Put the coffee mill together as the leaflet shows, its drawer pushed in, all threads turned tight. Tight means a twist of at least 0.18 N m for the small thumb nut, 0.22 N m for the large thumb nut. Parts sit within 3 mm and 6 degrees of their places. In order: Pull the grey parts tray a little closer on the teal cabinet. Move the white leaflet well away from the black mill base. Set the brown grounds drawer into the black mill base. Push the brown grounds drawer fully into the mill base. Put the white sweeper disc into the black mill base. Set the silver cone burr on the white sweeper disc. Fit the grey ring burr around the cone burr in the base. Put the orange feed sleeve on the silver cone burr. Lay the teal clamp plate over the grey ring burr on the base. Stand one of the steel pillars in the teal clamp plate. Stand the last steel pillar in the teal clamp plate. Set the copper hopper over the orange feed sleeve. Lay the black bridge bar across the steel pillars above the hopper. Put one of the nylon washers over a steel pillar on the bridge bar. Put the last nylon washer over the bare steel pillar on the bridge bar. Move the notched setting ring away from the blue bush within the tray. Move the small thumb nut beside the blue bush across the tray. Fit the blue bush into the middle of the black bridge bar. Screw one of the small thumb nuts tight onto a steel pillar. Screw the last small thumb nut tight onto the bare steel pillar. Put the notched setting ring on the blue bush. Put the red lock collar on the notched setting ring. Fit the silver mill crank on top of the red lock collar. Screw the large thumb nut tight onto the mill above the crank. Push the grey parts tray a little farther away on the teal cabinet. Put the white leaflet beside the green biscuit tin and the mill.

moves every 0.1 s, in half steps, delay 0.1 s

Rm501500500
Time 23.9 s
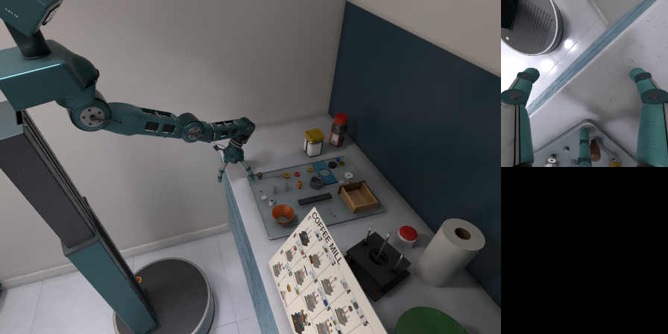C543 R477741499500600500583500555148t500416653i573542653m427542652e442658474

R503494512500494496500t500506500i495497500m506497500
R507484529501486492500t500512500i490494500m510494500
R514476540501476488500t500512500i490494500m510494500
R522474540501470486500t500509500i491495500m510494500
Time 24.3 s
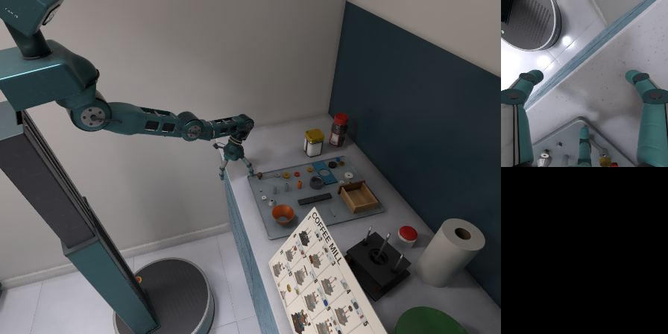C543 R479739503504600501579497561134t500425653i565538653m435538653e441658476

R527476531501468486500t500506500i491495500m510494500
R528480519501468488500t500505500i491495500m510494500
R529484507503466490500t500505500i491495500m504498500
R531484495501464494500t500506500i497498500m504498500
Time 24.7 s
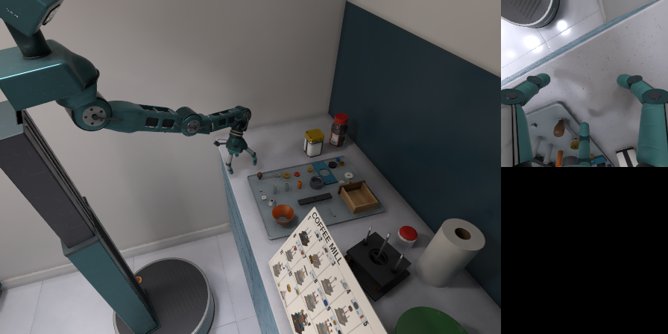C543 R485734509513599504561489578111t500433653i555532653m446531653e440655480

R528488483498464496500t500508500i497498500
R529488477498466498500t500501500i495497500m506496500
R525490468496466500500t500509500i482490498m518489498
R524490462496464502500t500501500i500500499m501500500
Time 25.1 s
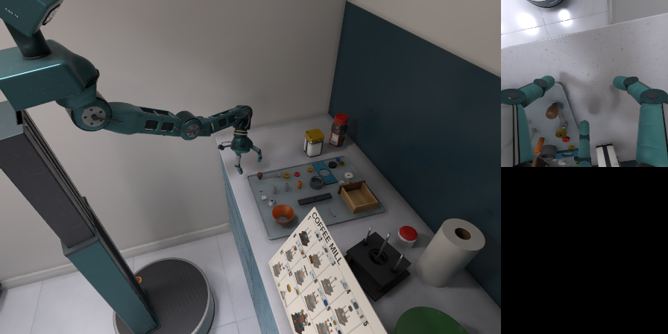C543 R491731505513599507537488592100t500439653i549528653m451529653e439658478

R521490456496464502500t500507500i495497500m505497500
R517490451496466502500t500498499i509505500m491505500
R511490447496466502500
R508488443496464502500t500497500
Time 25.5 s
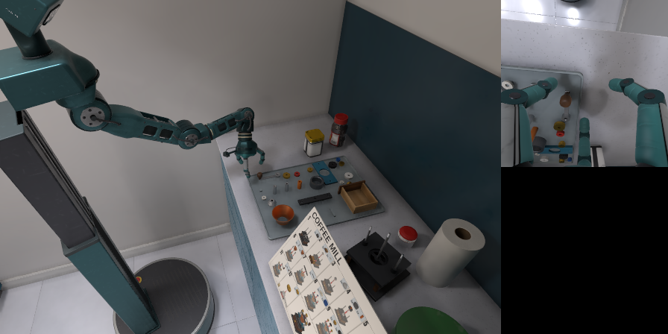C543 R495729495510599507512492599092t500443653i546527652m454527652e438664472

R506488440494466501500t500499500m497502500
R504488438494466501500
R505488436496464504500
R503488436496464504500
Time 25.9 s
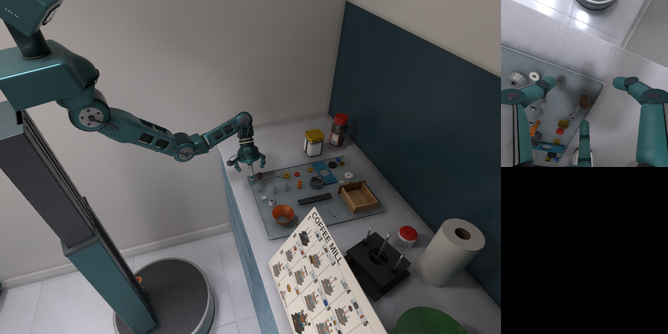C543 R496726482506600506485495599100t500442652i550529652m450529652e434673464

R503488436496464502500
R501488436496464502500
R501488436494466501500
R501488436494466501500
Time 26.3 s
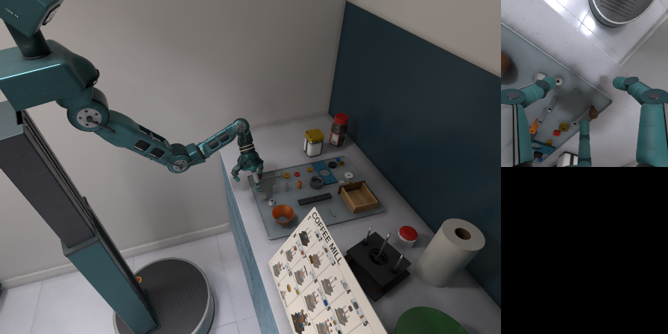C543 R497723468503600504459497591100t500442652i550529652m450529652e430679456

R501490436496464502500
R500492438496464502500
R499494448496470502500
R500498464496476502500
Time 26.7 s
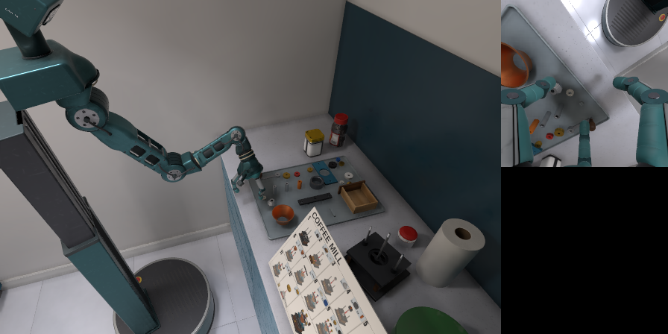C543 R497721454501600501437499577100t500442652i550529652m450529652e426683448

R500500480498486502500
R501500492498494500500
R500500498
R500500500500500500500
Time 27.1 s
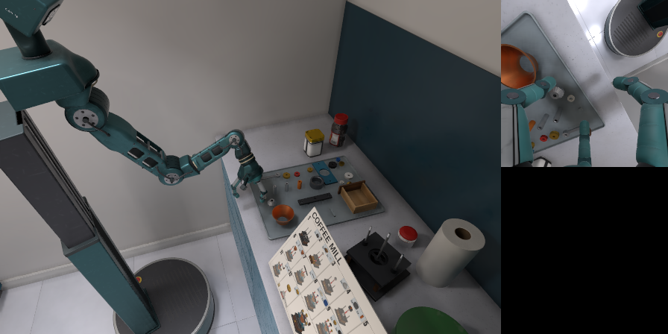C543 R497721450500600500430500571100t500442652i550529652m450529652e424685446

R500500500
hold
hold
R504518502
R506538503
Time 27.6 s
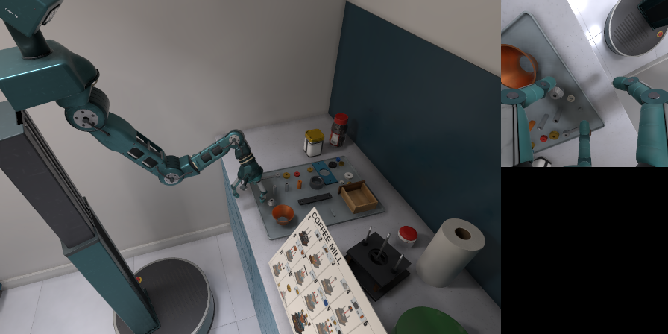C543 R497722450500600500430500571100t500442652i550529652m450529652e424685445

R506550501
R504552500
R502548500
R500540500
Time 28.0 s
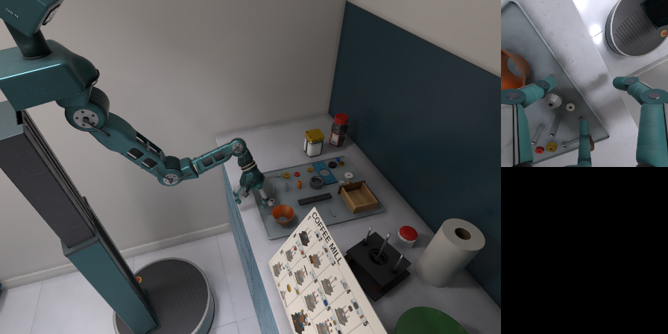C543 R498732450500600500430500571100t500442652i550529652m450529652e424685445

R498534500
R498528500
R500524500
R500522500
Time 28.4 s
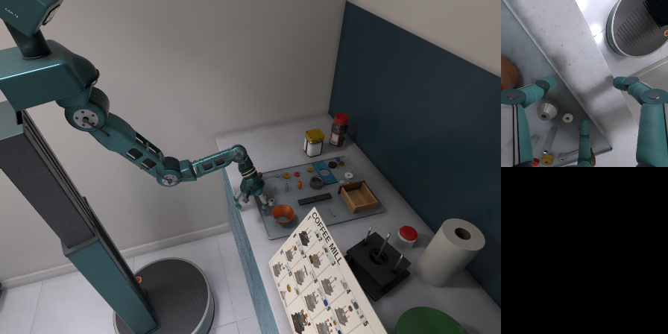C543 R498739450500600500430500571100t500442652i550529652m450529652e422686445

R496514500
R490504497
R482502494
R477500494500500500500
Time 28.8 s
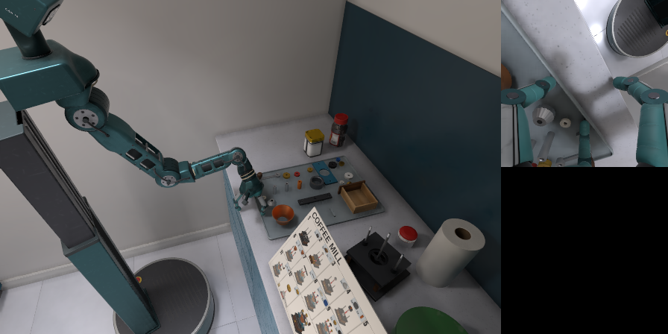C543 R497742450500600500430500571100t500441652i550529652m449530652e421686445

R467502491
R457502490
R449500487t500502500m502499500
R447500487
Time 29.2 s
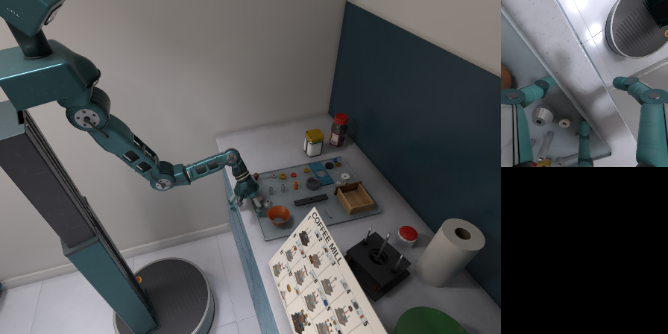C543 R491742448501600501430500571101t500441652i550529652m448530652e416689443

R453502487
R459502488m503498501
R463502490
R467502491
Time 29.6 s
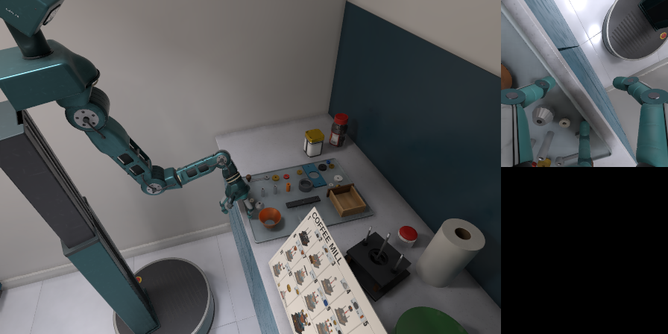C543 R483742446501600500430501571101t500441652i550529652m448530652e408692441

R473502493m504498500
R479502494
R484502496t500502501
Rm504498500
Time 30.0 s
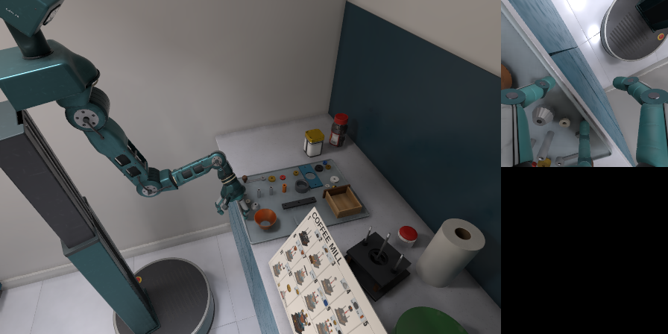C543 R479742445501600501430500571101t500441652i550529652m448530653e403694440

R492502497
Rt500503500m504497500
R492500497
R494486497m505497500
R498468500
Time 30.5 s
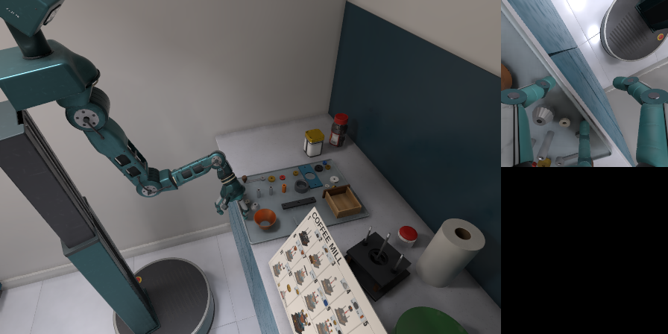C543 R479741445501600500430500571100t500441653i550529652m449530653e403694440

R500438500
R496414504500498500500t500499500m499500500
R473420523500486498500m497502500
R449436547499474494500
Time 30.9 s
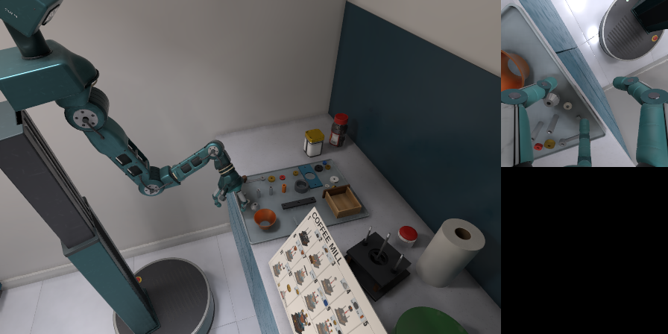C543 R478727446501600500429501570096t500443653i550529652m453527653e406693440

R432450559499468494500t500499500
R425460565499466494500
R423466567499464494500
R423470567499464494500
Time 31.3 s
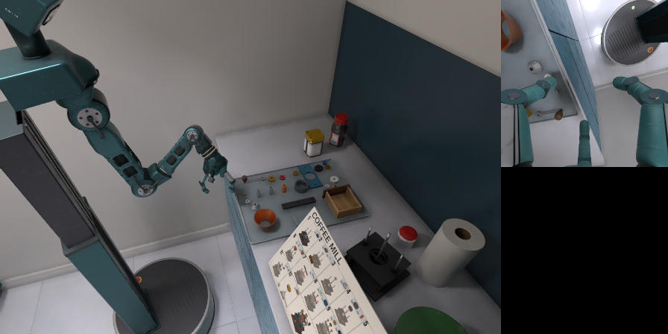C543 R463716459507600500414506551099t500442653i550529652m450529653e397695441

R425472567499464494500
R425472567501466494500
R423472567501466492500
R423472567501464492500
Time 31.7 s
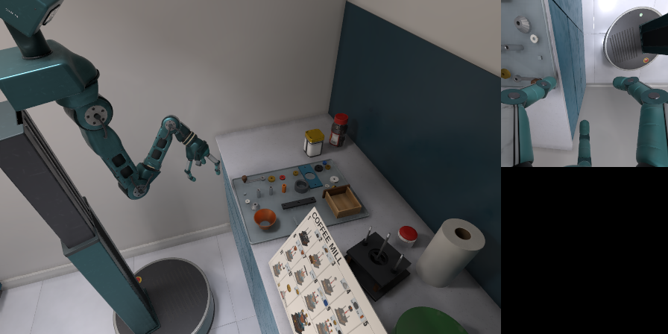C543 R447709473513599501404512527099t500442653i550529652m450529653e389696439

R423472567499464494500
R421472566499466494500
R423470567501466494500
R423470567501464494500
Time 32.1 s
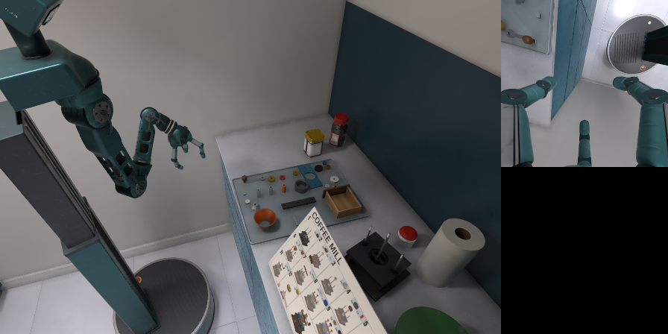C543 R430703487519598504402519501099t500442653i550529652m450529653e386696440

R421470564501464494500
R419468560501464494500
R422466556503464494500
R422464554503464494500
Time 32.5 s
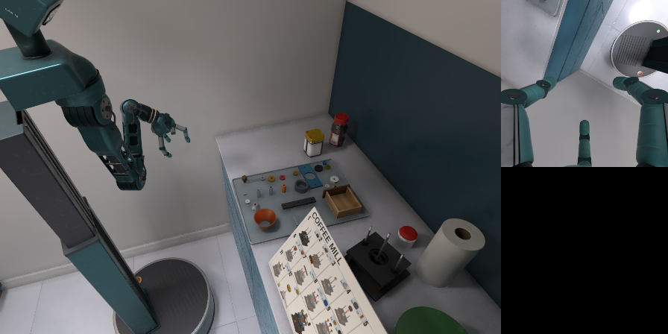C543 R413696501523597510406524475099t500442653i550529652m450529653e384695447

R424462551503464494500
R425462547504464496500
R425460543504464496500
R426456539504464496500
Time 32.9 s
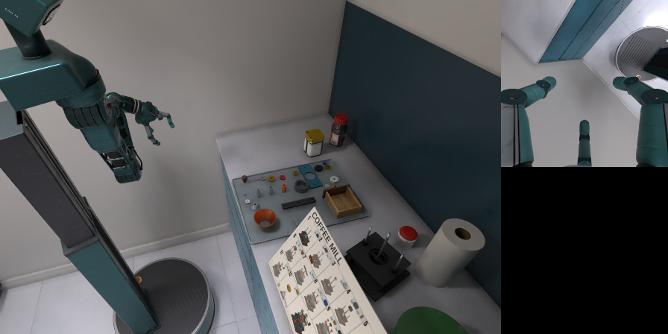C543 R397688511523596519418529452099t500442653i550529652m450529653e378693456

R428456537504464498500
R428454535504464500500
R428454531504464500500
R431454527504464500500
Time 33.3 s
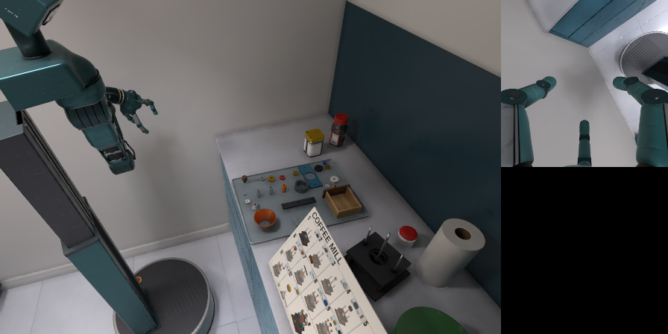C543 R380678520519594527434533432099t500442653i550529652m450529653e370689465

R443462522504472500500
R458470516502478500500
R479484508
hold
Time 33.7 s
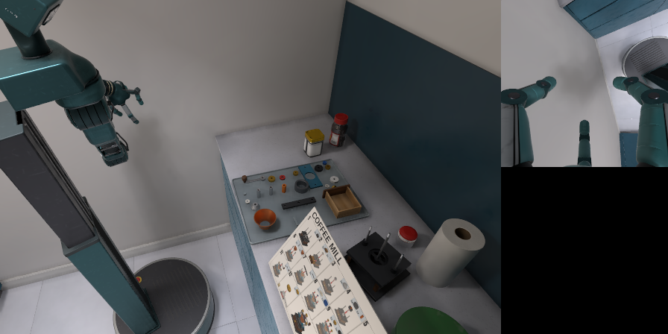C543 R369670524513594532449534421099t500442653i550529652m450529653e363684472

hold
hold
R500500500
Rt500512500i492495501m508495500
Rt500519501
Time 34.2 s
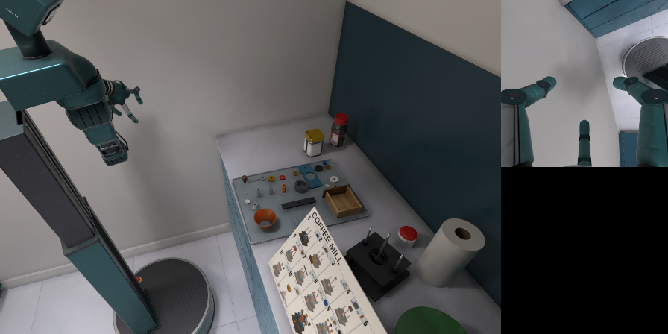C543 R369670524513594532449534421099t500442653i550529652m450529653e362684473

Rt500518501
Rt500516501
Rt500516499
Rt500516499
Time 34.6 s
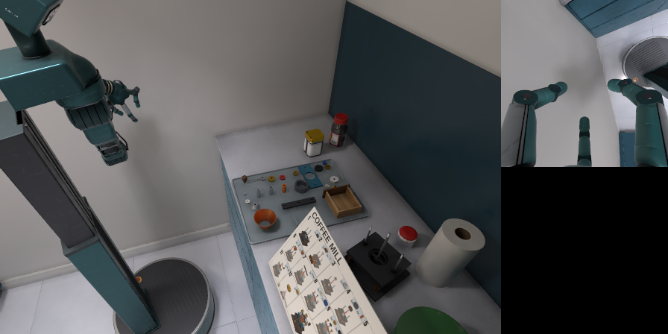C543 R369670524513594532449534421074t500462654i543525653m458524653e362684473

hold
hold
hold
hold
